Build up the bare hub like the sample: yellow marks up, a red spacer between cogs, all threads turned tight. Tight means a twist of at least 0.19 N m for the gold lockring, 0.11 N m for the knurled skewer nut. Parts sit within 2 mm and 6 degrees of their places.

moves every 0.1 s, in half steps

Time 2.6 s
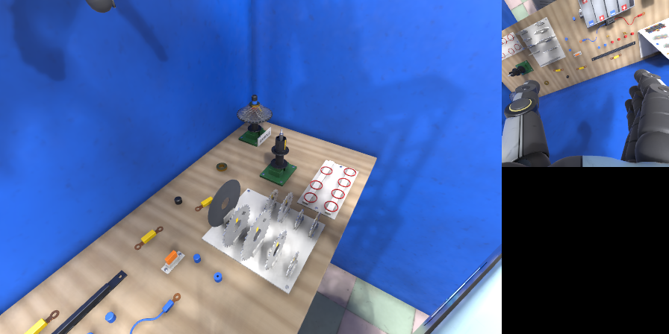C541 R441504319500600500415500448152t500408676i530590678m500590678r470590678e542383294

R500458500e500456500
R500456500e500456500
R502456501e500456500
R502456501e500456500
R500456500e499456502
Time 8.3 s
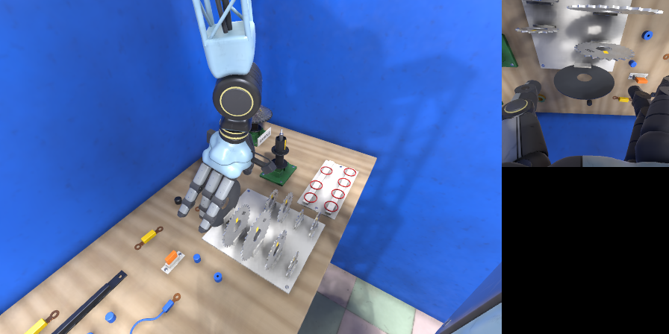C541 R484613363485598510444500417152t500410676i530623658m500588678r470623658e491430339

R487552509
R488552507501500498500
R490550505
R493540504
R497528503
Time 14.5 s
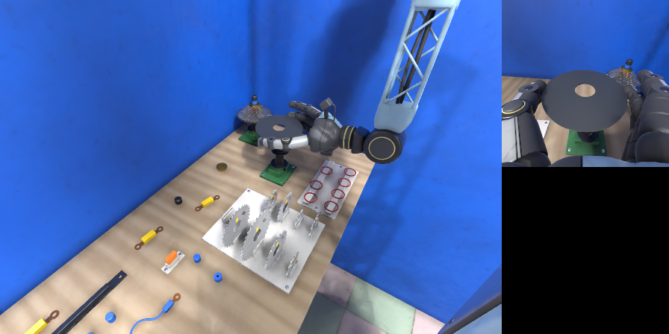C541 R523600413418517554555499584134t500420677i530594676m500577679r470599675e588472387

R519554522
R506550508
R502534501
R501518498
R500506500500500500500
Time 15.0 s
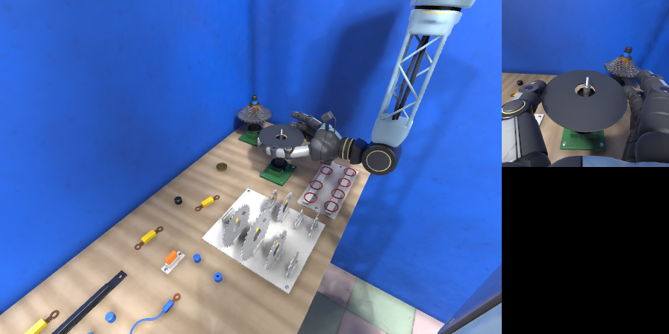C541 R525609415418517555556500583134t500420677i530594676m500577679r470599675e591483387

R498500499
hold
hold
hold
R499502502
R501506504499500498500
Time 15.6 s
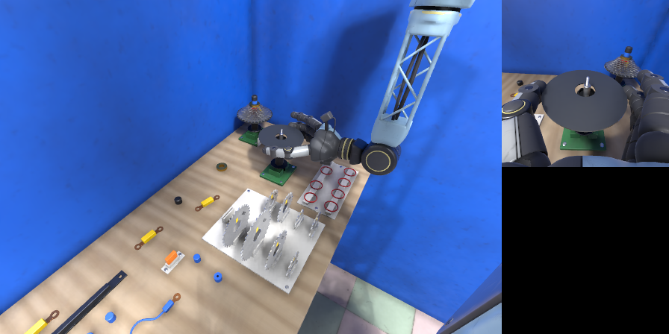C541 R525610415418517555555500583134t500420677i530594676m500577679r470599675e591483387

R500508506
R501506504
R500506500
hold
hold
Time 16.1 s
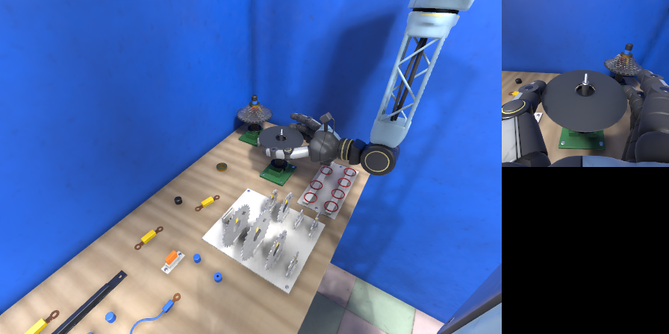C541 R525611416418518555555500583134t500420677i530594676m500577679r470599675e590484387

R500500500
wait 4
R501502498
hold
R500500500
R499500502
hold
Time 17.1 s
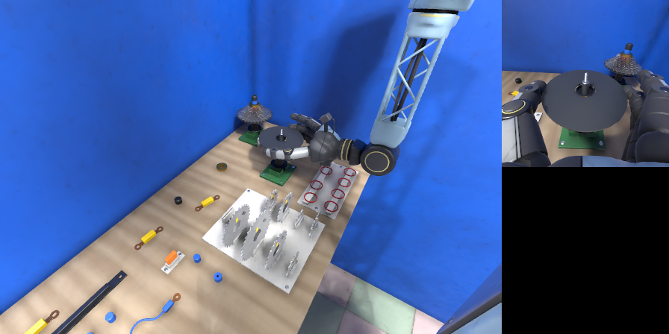C541 R525612416418518555555500583134t500420677i530594676m500577679r470599675e590484387

hold
hold
R501500498
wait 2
R500502500
R500506500
R500508500
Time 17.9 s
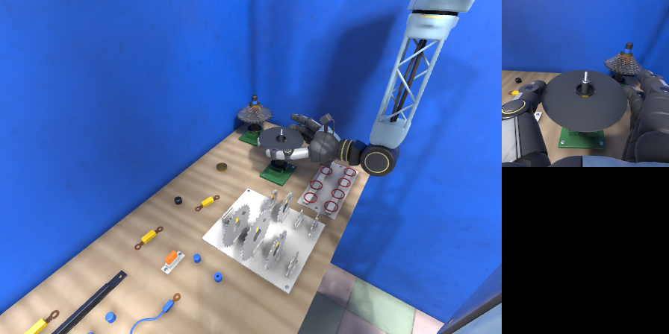C541 R525612416418518555555500583134t500420677i530594676m500577679r470599675e590485387

R500510500
R500510500
R500510500
R500510500
R500510500
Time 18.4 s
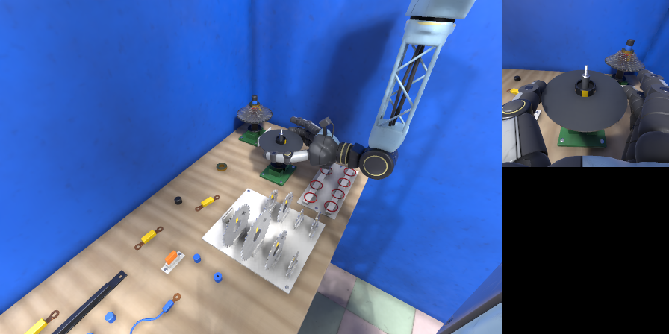C541 R525615416418518555555500583134t500420677i530594676m500577679r470599675e590488387

R500510500
R500510500
R500510500
R500510500
R500510500
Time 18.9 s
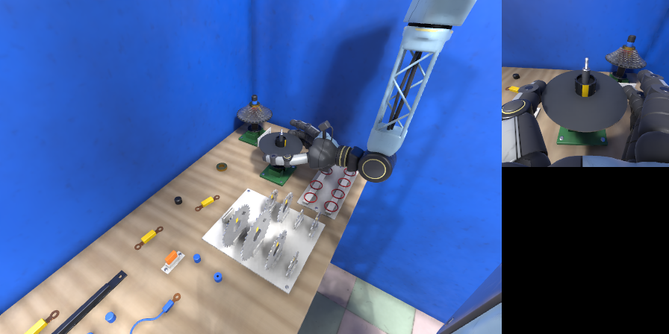C541 R525618416418518554555500583134t500420677i530594676m500577679r470599675e590491387

R500510500
R500510500
R500510500
R500510500
hold
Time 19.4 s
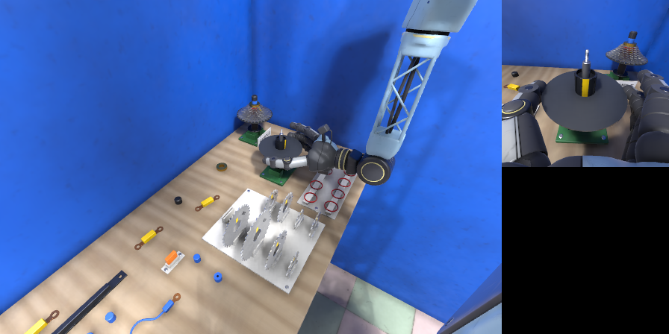C541 R525620416418518554555500583134t500420677i530594676m500577679r470599675e590493387

R500502500
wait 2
Rt500506501m500488502r500499500
Rt500501500m500500501r500501500
Rt500499500m500501500r500501500
hold
R500500500t500499501m500501500r500499500
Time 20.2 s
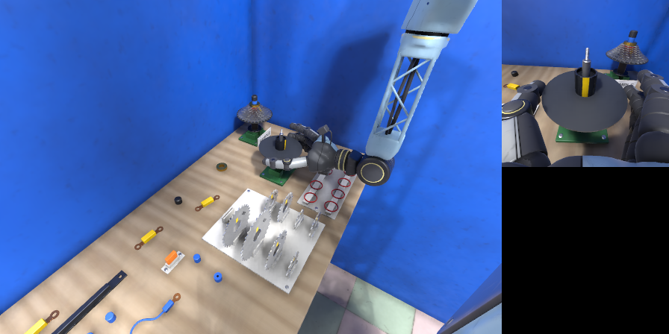C541 R525621416418518555555500583137t500418676i530594676m500579679r470600675e590493387

hold
Rt500495501i500502499m500505500r500501499
Rt500494500i500516492m500506500r500513492
Rt500495499i500517491r500516490
Ri500520487r500519487
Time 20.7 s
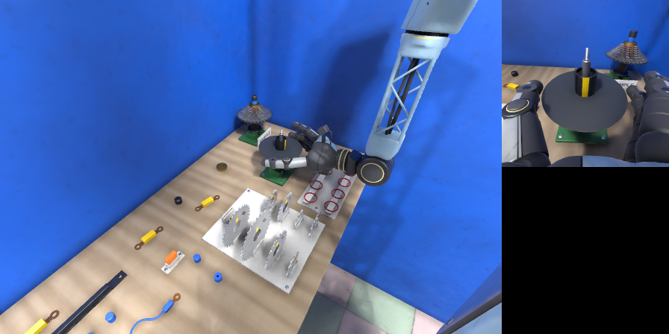C541 R525621416418518555555500583150t500412677i530607671m500586679r470609669e590494387

Ri500516488r500514489
Ri500513490r500510492
hold
hold
R500482500i500501499r500501499e489482503
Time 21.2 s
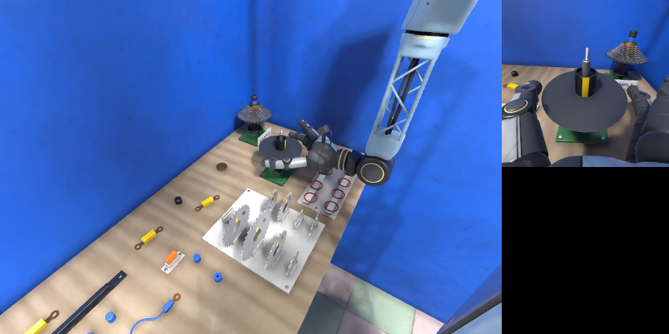C541 R525621416418518555555500583151t500412676i530624658m500586679r470624657e590494387

R499460498501500498500t500504501i500499500m500494501r500499501e494456505
R497432491504500495500t500501500i500501499m500500499r500501499e492426506
R497418480507498490500t500503501i500501499m500497501r500499500
R491424466520494475500t500499499m500502499r500500499
R484442454530490461500i500504496r500501499
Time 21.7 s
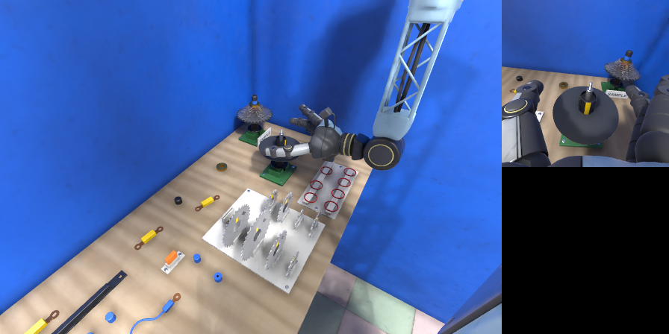C541 R524605412419522555554489584146t500414677i530622660m500584679r470623658e586475388

R482464449535488452500
R486480450536486450500
R487492452536484448500i500504496
R484498454534482448500e400458487
R484500454532480449500e391462482
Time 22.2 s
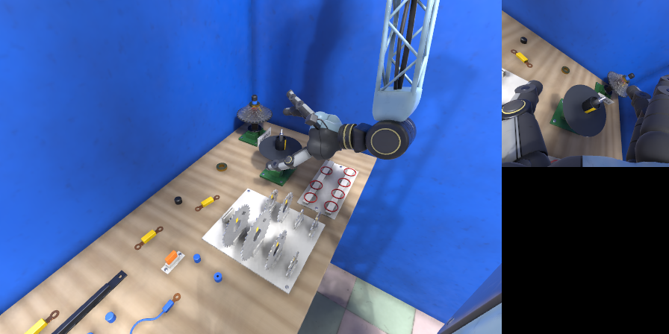C541 R521600399426539555528444578148t500413676i530622660m500585678r470625656e565460386

R484502454532478449500
R486502454532476449500
R486502454529476450500
R484502454527474450500
R484502454527472450500
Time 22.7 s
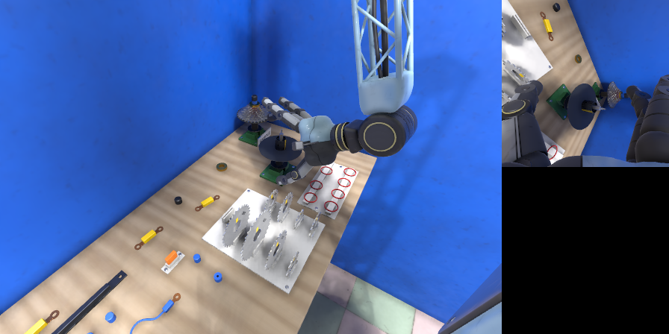C541 R518600387436556553481422560148t500413676i530622660m500585678r470625657e538452378

R484502454527470450500
R486502456525468449500e374480432
R484502454523466450500
R484504454521466450500
R486504454521464450500
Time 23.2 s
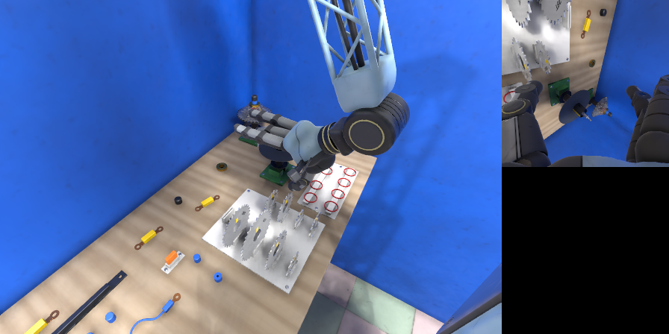C541 R514601376449570549434431530148t500413676i530622660m500585678r470625657e507447362

R486502456519464451500e399480410
R484502456516462453500e412478409
R486502456515462455500
R486504456514462454500
R486502456511460455500e421486391
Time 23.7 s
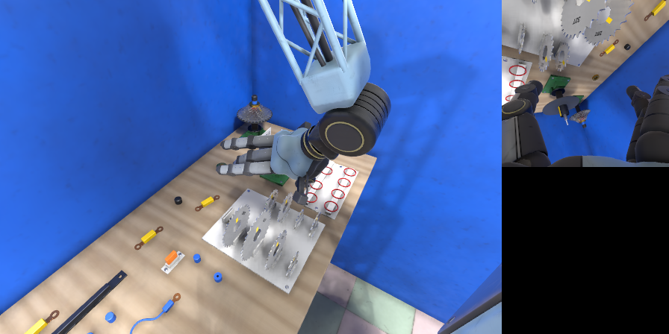C541 R511602364464581546408463493148t500413676i530622660m500585678r470625657e483443337

R484502456509460457500e435484395
R487502459509458457500e437488388
R486504456507456456500e438492378
R484504454505456456500
R484502454504456457500
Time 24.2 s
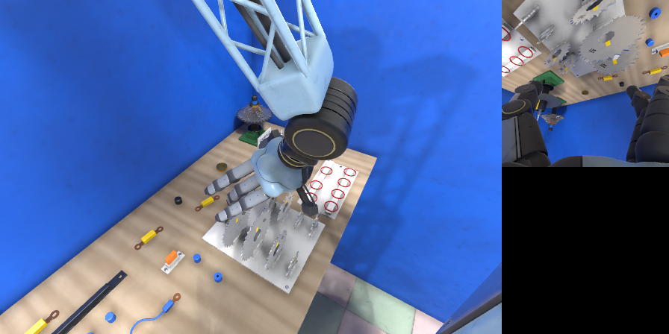C541 R508603352480589540411500455148t500413676i530622660m500585678r470625657e467441308

R486502454502454457500
R484506449500452458500
R480510440497452460500
R481514436498462466500
R481522438497476476500
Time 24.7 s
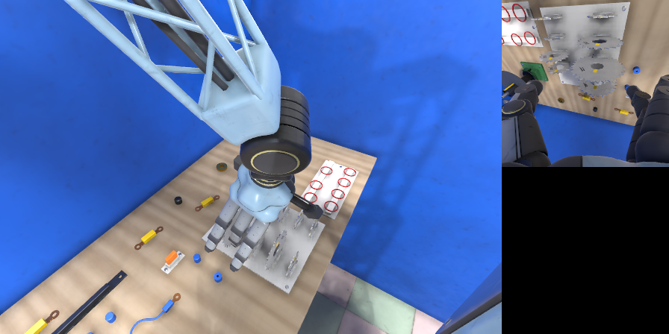C541 R504605338497593535441527424148t500413676i530622660m500585678r470625657e459441277

R485528458497488489500
R492530485
R499520502
R501510502
hold
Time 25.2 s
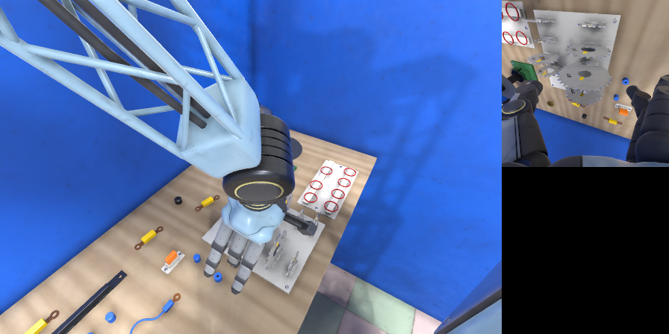C541 R502610333500594534447529420148t500413676i530622660m500585678r470625657e457446271

hold
R500514506
R500532513
R499546516
R501552517
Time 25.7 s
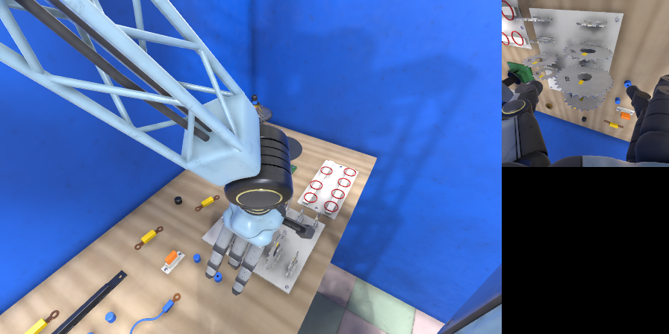C541 R502616335500594534447529420148t500413676i530622660m500585678r470625657e456452273

R501552519
R501550519
R500540515
R501528511
R501514504
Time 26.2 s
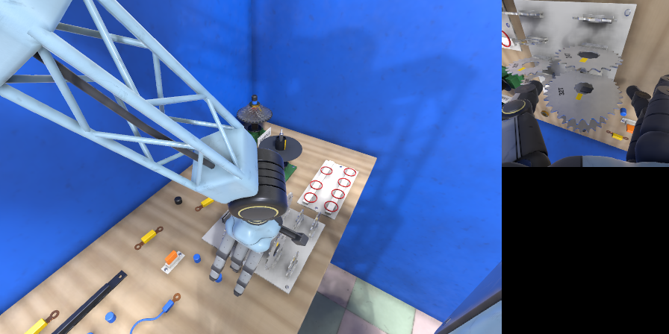C541 R502627339500594534447529420148t500413676i530622660m500585678r470625657e454465277

hold
hold
hold
Rt500504500i500503497m500496500
R499500502t500508500m500493500
Rt500511500m500490500
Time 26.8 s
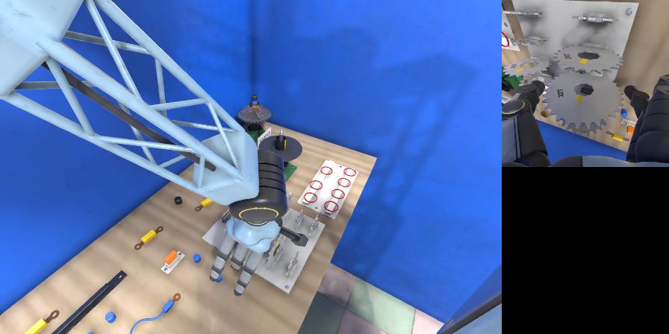C541 R502628339500594534447529420138t500418676i530621660m500579678r470625657e454465277

Rt500510500m500490500
Rt500501501m500495500
Rt500497501m500498501r500499501
Rt500500502i500502498m500493502r500496504
Rt500506502i500497502m500489502r500493506
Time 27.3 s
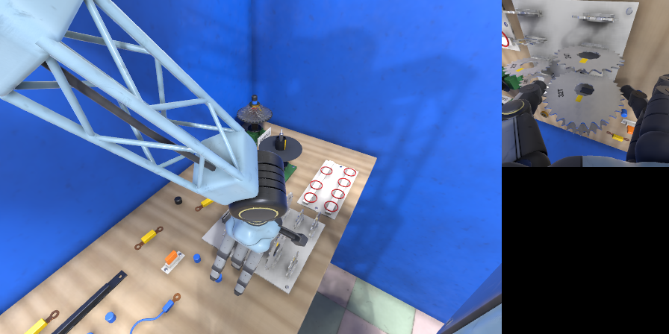C541 R502628339500594534447529420131t500419677i530620661m500574679r470623658e454465278

Ri500494505m500488502r500493506
Rt500509501i500493505m500487501r500492506
Ri500495503r500492506
Ri500496503r500492506
Ri500493504r500492505
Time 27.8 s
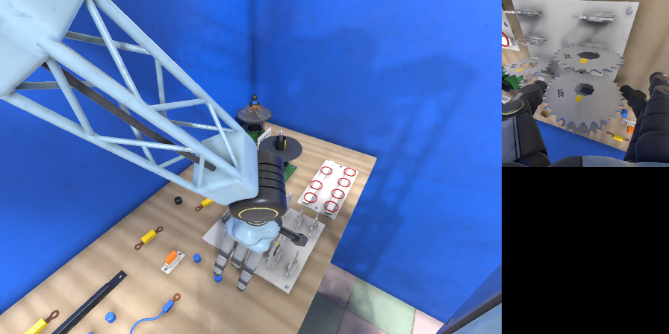C541 R502628339500594534447529420129t500421676i530611668m500573678r470611668e454465277

Ri500493504r500492505
Ri500496502r500492505
Ri500495503r500492505
Ri500494503
hold
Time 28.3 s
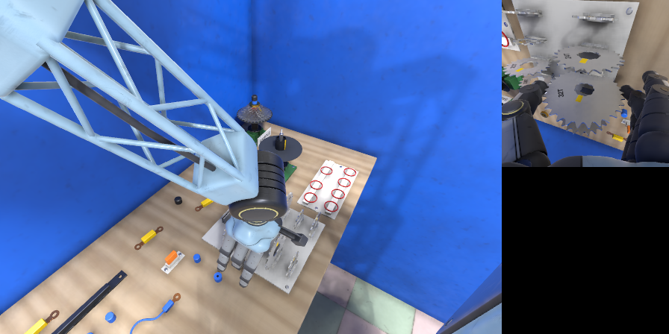C541 R502628339500594534447529420129t500421676i530600674m500573678r470600674e454466278

hold
R500482500i500497501
R502460501499502502500
R501432502498506506500i500497501r500500499
R504416507497514512500
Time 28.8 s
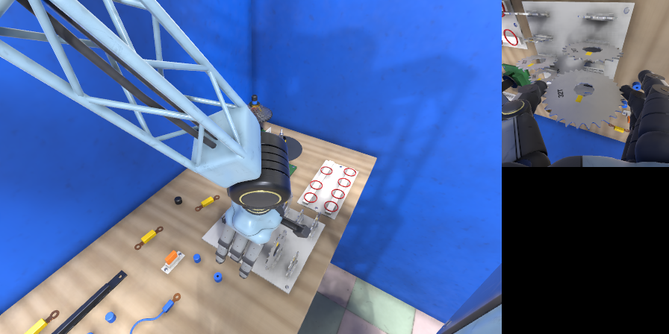C541 R502619340498594534444527422129t500421676i530595676m500573678r470599675e455457279

R506420521488528519500r500499500e540396583
R511434533480540525500r500496502e555404618
R513454539473546528500e564424636
R515468540472546525500e567438632
R515478542472546525500e569458627
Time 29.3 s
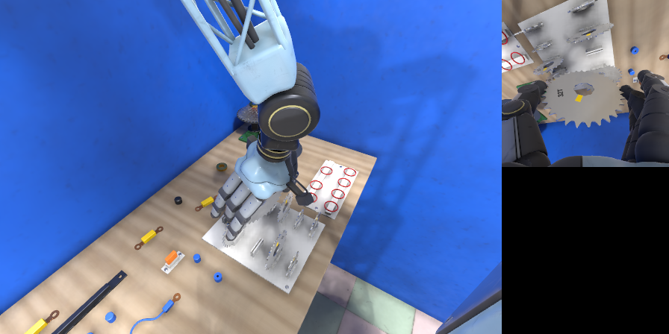C541 R505605348487597518416499445129t500420676i530595676m500572678r470595676e468435305

R516482546469550526500e571472621
R517488549470550524500e561488604
R517492547472548523500e548504583
R517494542477546522500e553506582
R515494542478548525500e572500594
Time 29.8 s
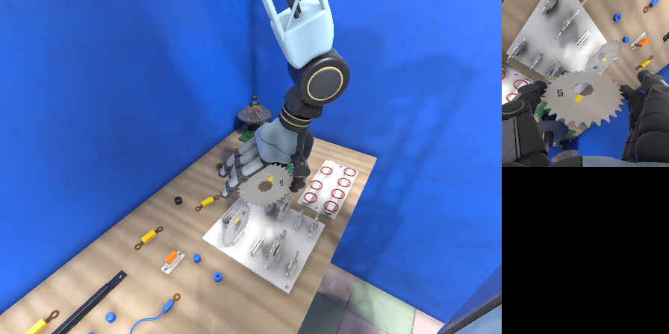C541 R508603359471595505405471488129t500420676i530595676m500572678r470595676e483432330

R517494547479550527500e587496603
R519494549479550529500e591500600
R517492549480552532500
R517492549480552534500
R519494549481552536500
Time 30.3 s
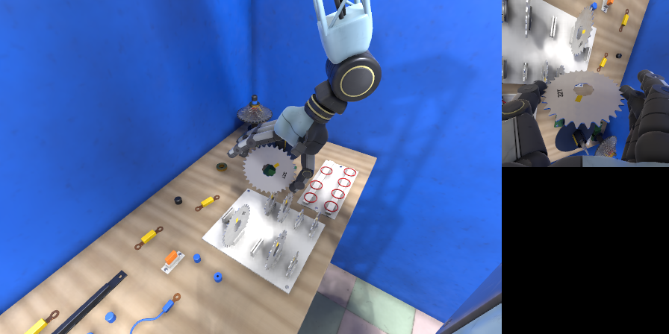C541 R512601372448585507422450537129t500420676i530595676m500572678r470595676e506433354

R521494550480550538500
R519494547480548540500
R517494547479546542500e608542571
R517496547477544543500e608548565
R517496547474542545500
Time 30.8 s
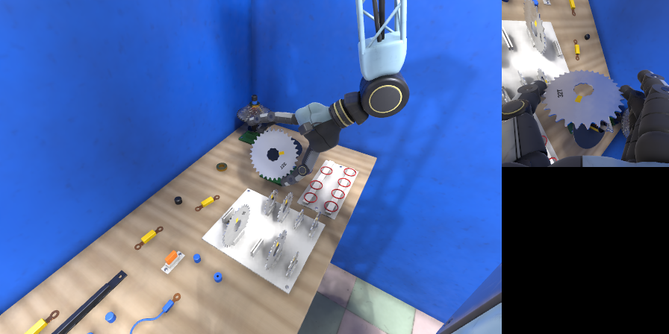C541 R516599384427565519466440573129t500420676i530595676m500572678r470595676e533441373

R517496547472538546500
R517496547469536547500
R517496547467532549500
R515496548465528548500
R515496548461524547500e593562523
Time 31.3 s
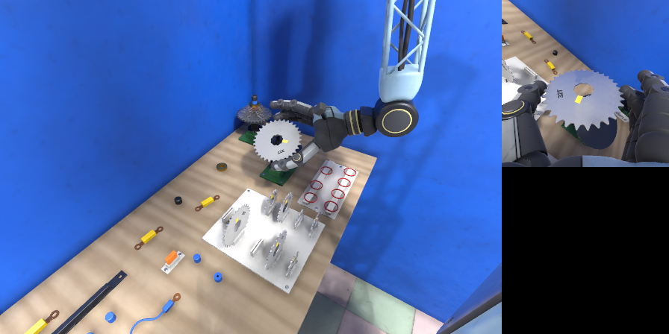C541 R520597397412539528512461592129t500420676i530595676m500572678r470595676e562455385

R518496553457520546500e578560517
R518500558458516544500e578558512
R521512569462510537500e566564509
R524526576471506529500
R516546559483504516500
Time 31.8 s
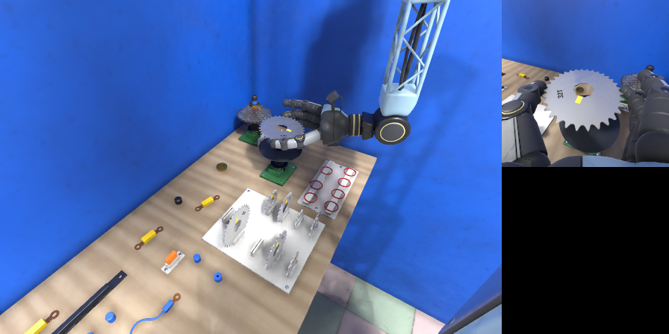C541 R525600414406519528528500596129t500420676i530595676m500572678r470595676e580470388

R509558532
R501552511
R501538502
R500520500
hold
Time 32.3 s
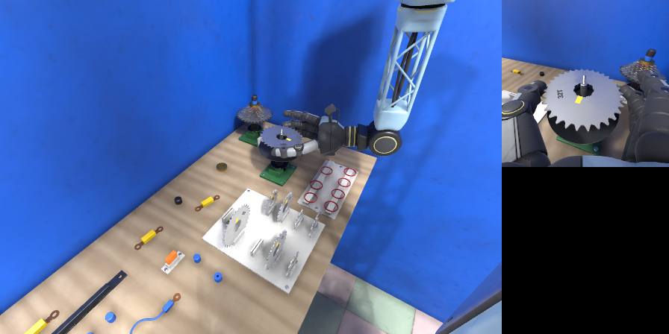C541 R526610417406518528529501596129t500420676i530595676m500572678r470595676e582483388

hold
hold
hold
R500500500501500498500
R498500499500500494500
R498502499499500489500
